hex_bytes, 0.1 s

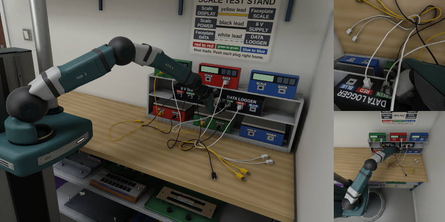R 307 401 1110, 90 10 43, -14 99 6, 5, tips 15 32 124, 16 61 125, 6 44 70. Base. Camera 584, 2 37 93, 100 -5 0

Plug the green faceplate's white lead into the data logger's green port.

8058007E6800800800D988008008007FC80D7FC800800800800800800
